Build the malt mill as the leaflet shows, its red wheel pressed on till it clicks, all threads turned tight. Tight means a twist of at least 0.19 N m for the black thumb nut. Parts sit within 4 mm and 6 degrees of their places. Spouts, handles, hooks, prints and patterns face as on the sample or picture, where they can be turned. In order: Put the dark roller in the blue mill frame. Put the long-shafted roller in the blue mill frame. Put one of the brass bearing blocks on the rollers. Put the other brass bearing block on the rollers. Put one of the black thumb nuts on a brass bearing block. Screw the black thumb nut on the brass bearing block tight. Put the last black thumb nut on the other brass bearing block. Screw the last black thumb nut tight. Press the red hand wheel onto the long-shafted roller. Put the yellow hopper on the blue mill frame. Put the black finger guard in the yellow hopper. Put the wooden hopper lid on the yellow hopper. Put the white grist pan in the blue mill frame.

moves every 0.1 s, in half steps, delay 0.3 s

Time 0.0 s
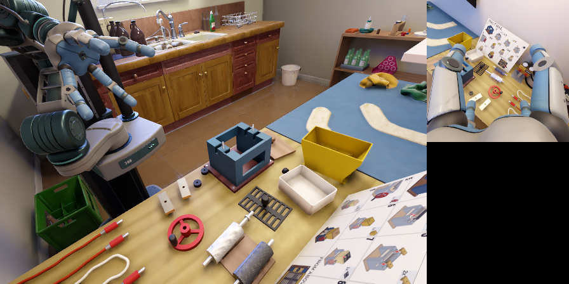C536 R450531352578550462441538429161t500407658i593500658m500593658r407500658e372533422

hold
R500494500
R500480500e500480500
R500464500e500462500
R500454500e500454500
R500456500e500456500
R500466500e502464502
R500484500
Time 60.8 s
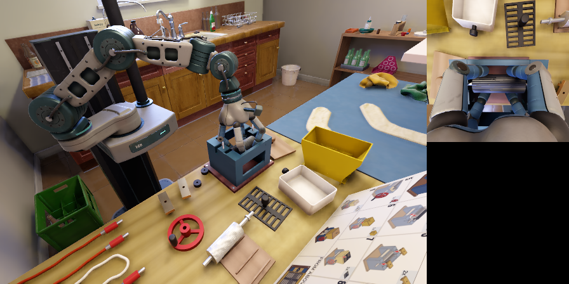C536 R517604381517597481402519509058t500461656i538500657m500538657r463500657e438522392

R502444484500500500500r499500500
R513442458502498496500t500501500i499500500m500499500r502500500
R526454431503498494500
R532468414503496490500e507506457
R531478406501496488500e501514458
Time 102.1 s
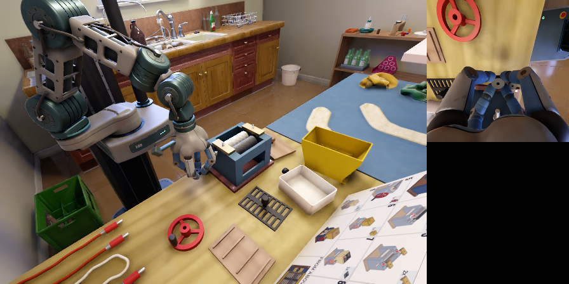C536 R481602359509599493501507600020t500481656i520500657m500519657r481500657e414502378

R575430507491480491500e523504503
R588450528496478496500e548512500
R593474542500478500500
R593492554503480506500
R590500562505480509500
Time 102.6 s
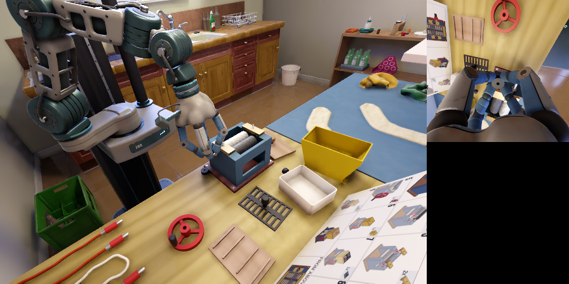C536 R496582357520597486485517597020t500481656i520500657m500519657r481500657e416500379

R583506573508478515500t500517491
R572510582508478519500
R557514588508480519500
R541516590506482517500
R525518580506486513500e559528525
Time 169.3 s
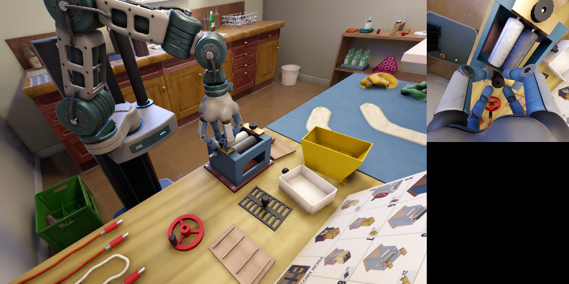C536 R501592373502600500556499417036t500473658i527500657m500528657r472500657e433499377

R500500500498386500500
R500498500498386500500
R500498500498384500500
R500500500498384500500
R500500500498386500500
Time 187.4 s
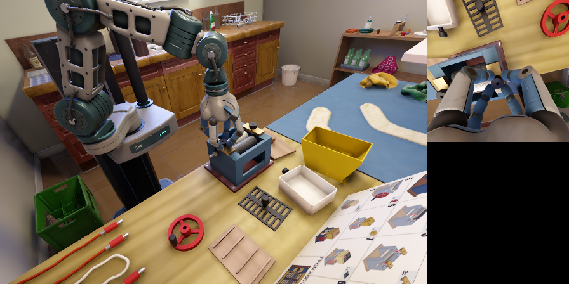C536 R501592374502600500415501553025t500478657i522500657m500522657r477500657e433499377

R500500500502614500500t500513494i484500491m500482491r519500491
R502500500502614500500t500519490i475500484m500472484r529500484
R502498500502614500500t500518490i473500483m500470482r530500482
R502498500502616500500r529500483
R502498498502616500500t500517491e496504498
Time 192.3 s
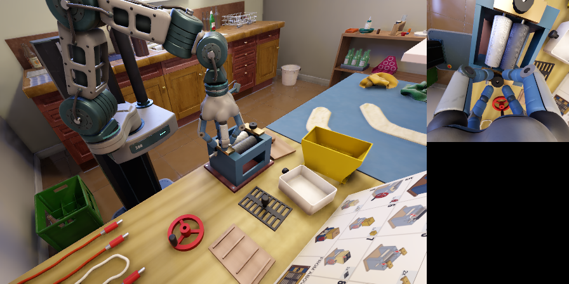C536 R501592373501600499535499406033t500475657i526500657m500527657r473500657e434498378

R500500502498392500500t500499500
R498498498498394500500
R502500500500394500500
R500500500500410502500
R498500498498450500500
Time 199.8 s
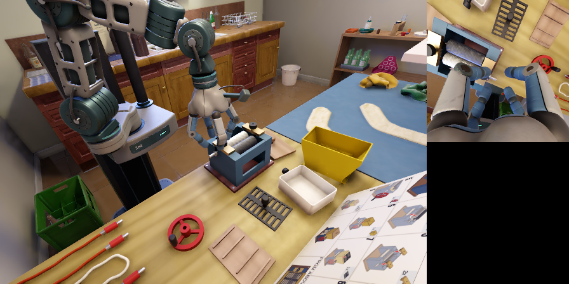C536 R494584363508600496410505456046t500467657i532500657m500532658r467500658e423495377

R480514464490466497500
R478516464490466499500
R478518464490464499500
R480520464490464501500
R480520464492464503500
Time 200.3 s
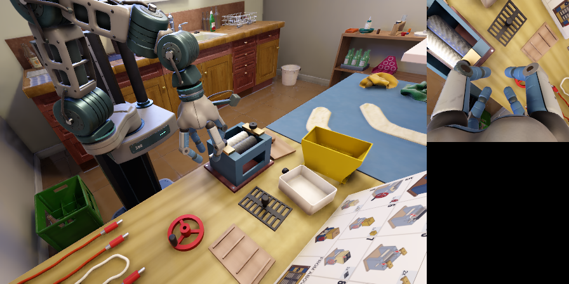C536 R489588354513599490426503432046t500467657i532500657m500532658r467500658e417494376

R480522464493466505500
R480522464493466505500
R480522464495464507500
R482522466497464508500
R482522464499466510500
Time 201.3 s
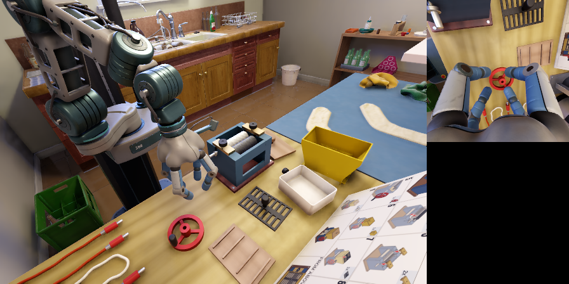C536 R479599336509599491483493402046t500467657i532500657m500532658r467500658e418496370

R482522466505468509500
R484520470505470507500
R485520472505474505500
R485520472504480504500
R489516477502490504500e502516482
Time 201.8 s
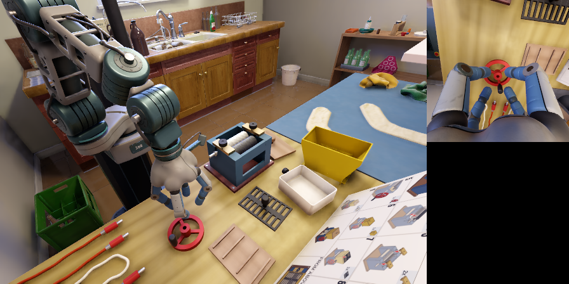C536 R473606327502600498517498401046t500467657i532500657m500532658r467500658e422500362

R492510485500496502500
R495504493
hold
hold
hold
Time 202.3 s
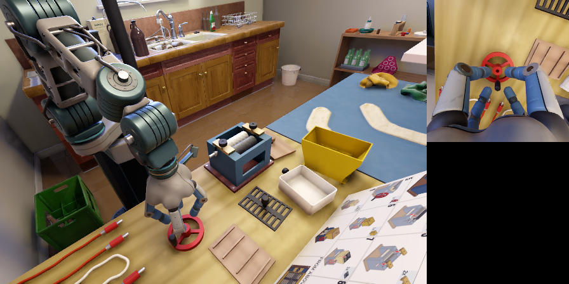C536 R471609322500600500524500403046t500467657i532500657m500532658r467500658e423503358

R500514502
R500530502500498500500
R500544502
R500552504500498500500
R500548502
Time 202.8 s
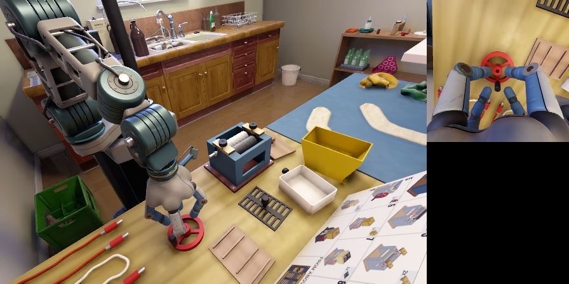C536 R471612322500600500524500403046t500467657i532500657m500532658r467500658e424504357

R500540502
R500526500
R500516500
hold
R500502500
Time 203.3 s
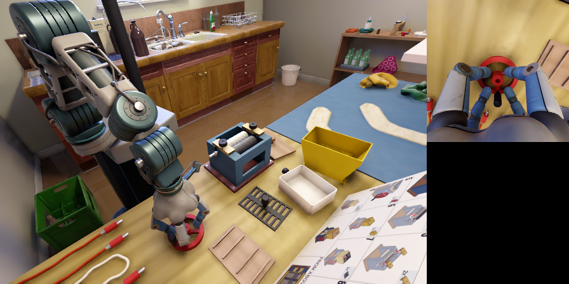C536 R471623323500600500525500403046t500467657i532500657m500532658r467500658e429508354

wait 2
Rt500505500i495500500m500495500r506500500
hold
Rt500505500m500495500r506500500
Rt500505500i495500500m500495500r506500500
Rt500505500i495500500m500495500r506500500
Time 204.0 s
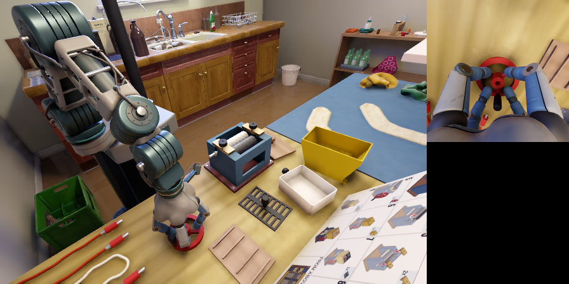C536 R471624323500600500525500403040t500471657i530500657m500529658r471500658e430508354

Rt500505500i495500500m500495500r506500500
Rt500505500i495500500m500495500r506500500
Rt500505500i495500500m500495500r506500500
Rt500499500i495500500m500495500r501500499
Rt500506497i491500496m500491496r511500495
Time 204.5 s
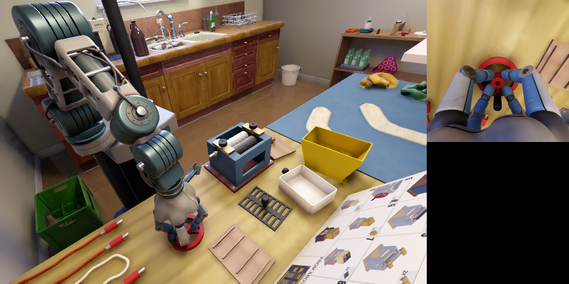C536 R471624323500600500525500403026t500478658i523500657m500523658r478500658e430508354

Rt500518490i474500485m500474484r528500483
Rt500528483i461500472m500461471r541500470
R500494500t500522488i468500479m500468479r534500478
R500484500
R500472504502500500500
R501458512504500496500
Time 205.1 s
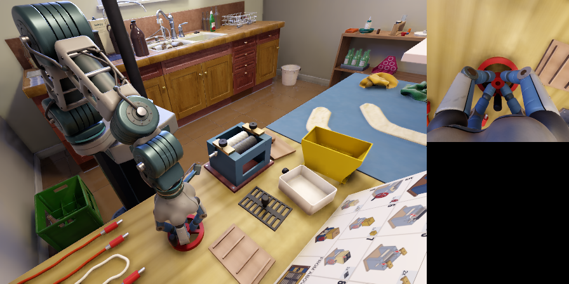C536 R471624323500600500525500403020t500480656i520500657m500519657r481500657e429508354

R502458518509502489500t500522487i467500477m500467477r535500476
R503468522516506482500t500525485i463500473m500463473r539500472
R503480524522508477500t500528482i460500469m500460469r542500467
R503486526525508473500t500529482i458500467m500458467r544500465
R503490528527508471500
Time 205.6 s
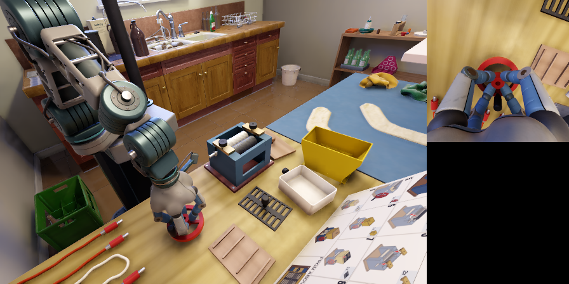C536 R472615326508600506523504403020t500480656i520500657m500519657r481500657e423504356

R503492528527508471500
R503494528527508473500
R503492530529508472500
R503494530529508472500
R503494528529508472500
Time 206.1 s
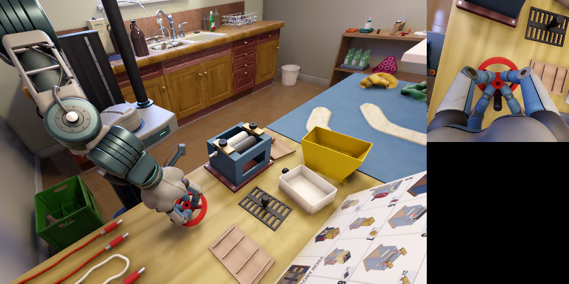C536 R474612335535590528519522404020t500480656i520500657m500519657r481500657e414505351

R503494530529506472500
R503494530529506472500
R503494530529506474500
R503494530529506474500e483550458
R503494530529506474500
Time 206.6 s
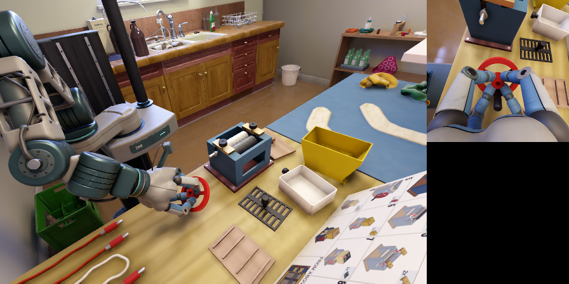C536 R476610342554571544521540411020t500480656i520500657m500519657r481500657e409511341

R503494530529506474500
R505494530531504474500
R505496530531502474500
R505496530529502476500
R506496532529502476500
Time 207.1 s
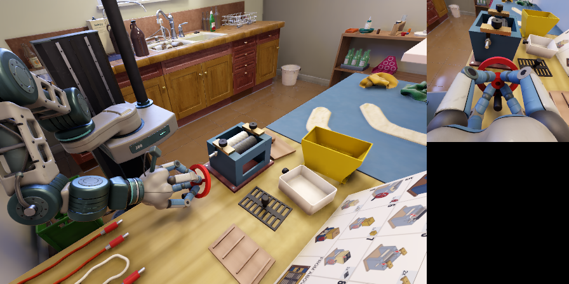C536 R477608351570543557528557422020t500480656i520500657m500519657r481500657e406525330

R505496530528502479500
R503496522524502481500
R502498518518502486500
R507496523517500488500
R510494531515500488500e532526460
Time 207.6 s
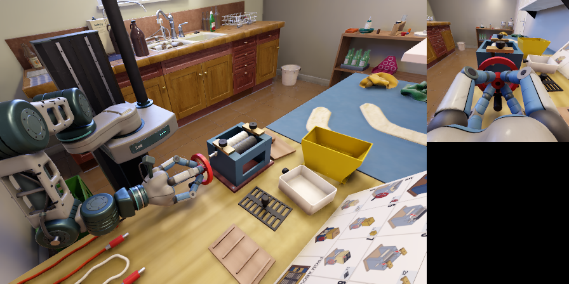C536 R479606358577513562539568438020t500480656i520500657m500519657r481500657e408543321

R514494531511500491500e531518470
R513496523
R505496511t500528482i458499466m499458466r544499465
hold
hold
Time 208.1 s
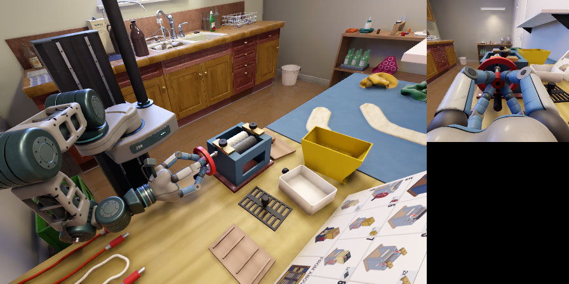C536 R481605364578500563545570445020t500480656i520500657m500519657r481500657e413549315

R500500500
R502500502
R507498505498500502500
R507496507
R507496509498500504500
R509498507
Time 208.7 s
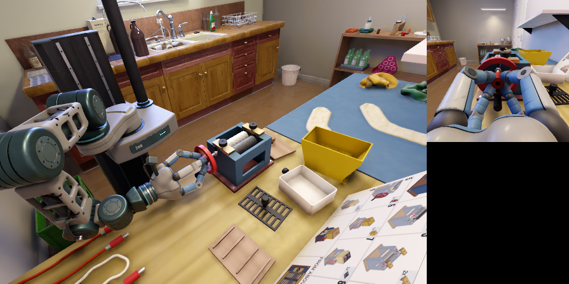C536 R482605365578501563544570444020t500480656i520500657m500519657r481500657e415549315

R509500507
R509500507
R509498507
R509498509
R509498509
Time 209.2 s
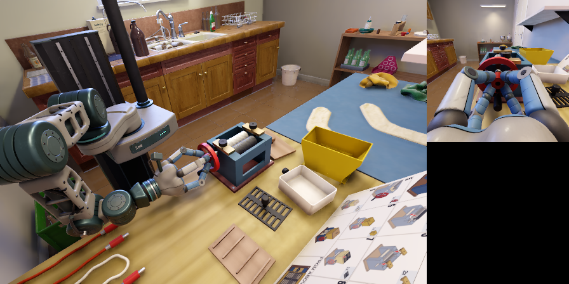C536 R485605367578503563543571444020t500480656i520500657m500519657r481500657e417547316

R509500507t500528483i458499466m499458465r544499465
R509500507i458499466m499458465r544499465
R509498507i458499466m499458466r544499465
R509498507i458499466m499458466r544499465e512496497
R509500509i458499466m499458466r544499465e511496493
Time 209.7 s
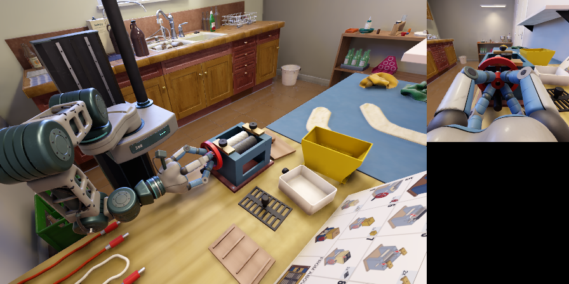C536 R487605369578503563543571444020t500480656i520500657m500519657r481500657e420547317

R511500509i458499466m499458466r544499465e514498498
R511498509i458499466m499458466r544499465
R512498513t500527483i458499467m499458466r544499465
R516498514i458499467m498458466r544499465
R500498502t500529482i459500468m500458467
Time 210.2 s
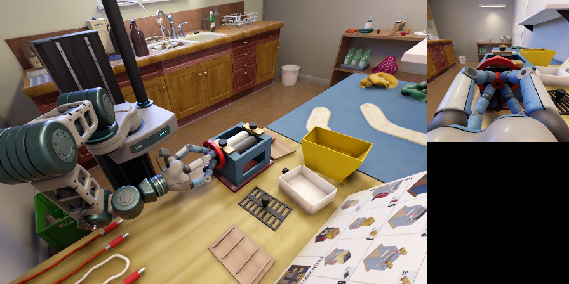C536 R488605370578503562543571444020t500480656i519500656m500519657r481500657e422547316

hold
hold
hold
hold
R502498502
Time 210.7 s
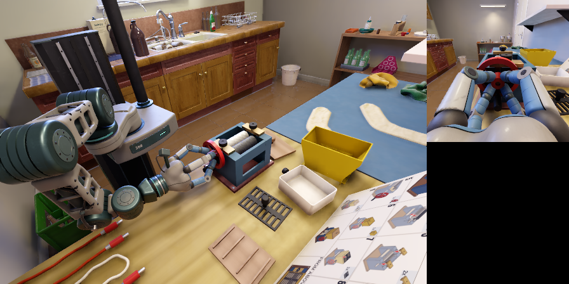C536 R488605370578503563543571444020t500481656i520500657m500519657r481500657e422547316

R500498500
R496498498
R494498497
R491498495
R493498495
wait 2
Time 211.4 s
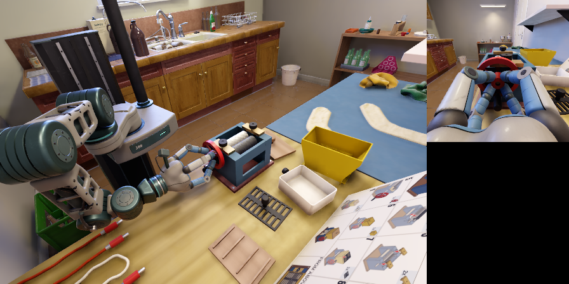C536 R488605370578503563543571444020t500481656i520500657m500519657r481500657e421547316

R502498502
R502498504
R502498504
hold
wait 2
Rt500515492i477500487m500476486r525500486
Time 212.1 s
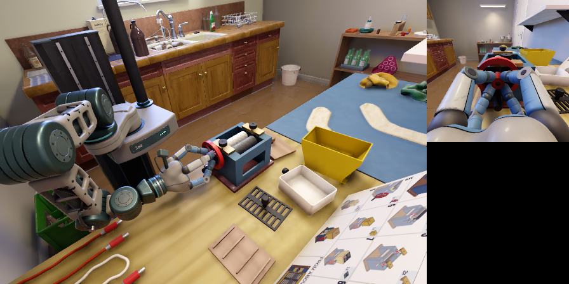C536 R488605370578503563543571444021t500480656i520500657m500520657r480500658e421547316

R500498500t500499500i501500500m500499500r501500500
R498498500t500498500i502500500m500502500r498500500
R498500498t500496500i504500500m500504500r496500500
R493500495t500490500i510500500m500511499r488500499
R486500487t500486501i515500500m500515499r484500499
R471500475t500490501i511500500m500512500r488500499
R464498464t500495501m500506500r494500500
R484484451499500506500r499500500
R516468448500502516500t500499500
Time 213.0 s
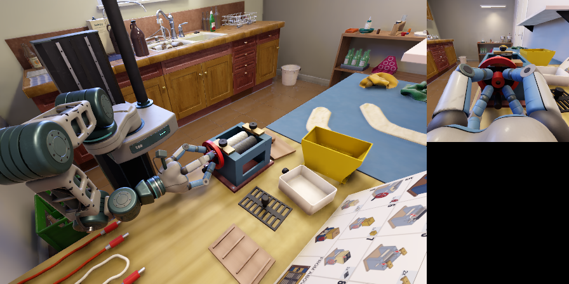C536 R485604368578502563543571444046t500468657i532500657m500532657r467500657e417546315

R544460459501504526500
R555460471500508532500
R558462477500510536500
R558464479500512536500
R560466479500514536500
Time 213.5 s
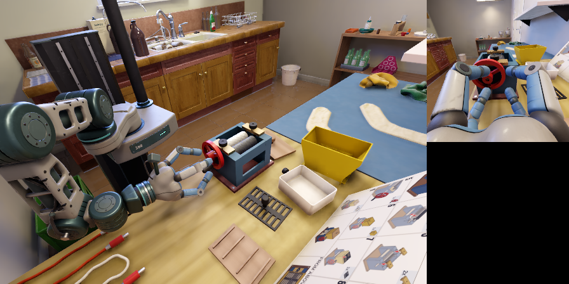C536 R487598357578513561532576443052t500465657i535500657m500536657r464500657e419530320

R560468481500516536500
R563472485498516534500
R565474486498518534500
R567478490498520532500
R568480494498520532500
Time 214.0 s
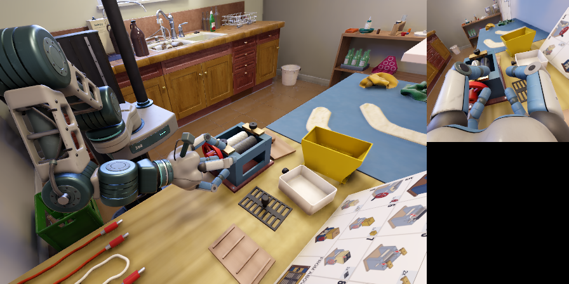C536 R505590350575542551495581442052t500464657i535500657m500536657r464500657e429510338

R570484496498522532500
R570488498497524530500
R571492502495526529500
R571494506495526529500
R572496510493526527500
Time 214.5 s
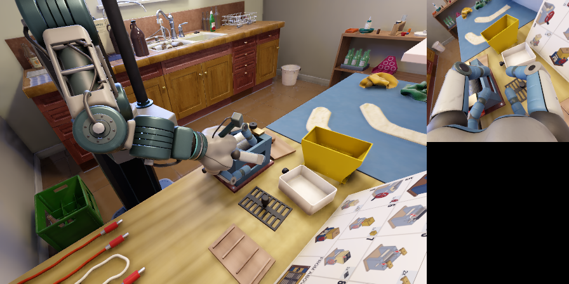C536 R521586348568562539464575444052t500464657i535500657m500536657r464500657e440501356

R572498512493528527500
R570500516493528525500
R569502520491530525500
R569506522491530523500
R567506526490530521500
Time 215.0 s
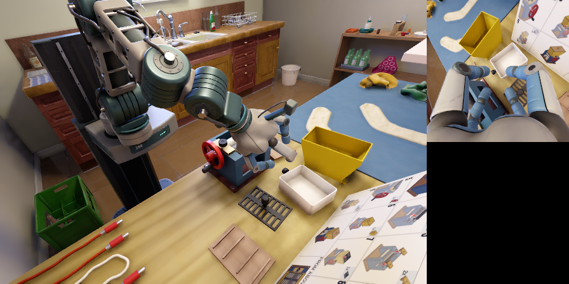C536 R539585350557579521434560454052t500464657i535500657m500536657r464500657e453499370

R566508529488532521500
R564508533486532520500
R565508537486532518500
R563510537486532518500
R559512537486532516500
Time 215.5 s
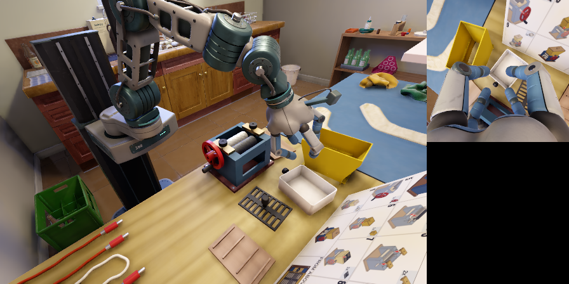C536 R557586355543590500414541471052t500464657i535500657m500536657r464500657e469502384

R557512540485528512500
R551510536487520510500
R544510531491514507500
R533510522
R520508514498502500500
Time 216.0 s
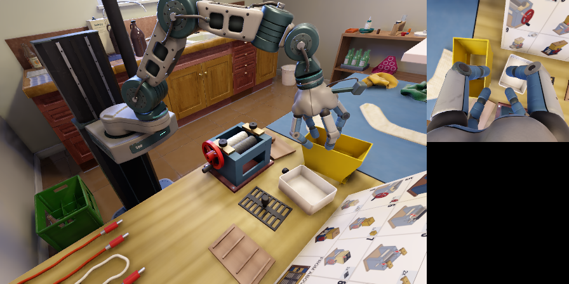C536 R572588365528594480404527492052t500464657i535500657m500536657r464500657e488512398

hold
hold
R500500500
hold
hold
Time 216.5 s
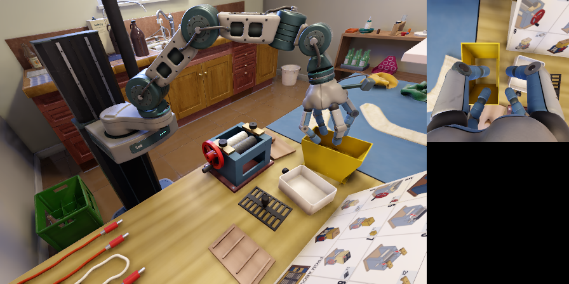C536 R578590369525594476403525496052t500464657i535500657m500536657r464500657e494517401

R500514498t500504500i496500500m500496500r504500500
R502528496
R503542492500502502500t500504500m500496500r504500500
R505548491t500501500i499500500m500499500r501500500
R505544493t500507497i489500496m500489496r512500496
R504536496t500502500i498500500m500498500r502500500
R502526496t500510496i485500494m500485494r515500494
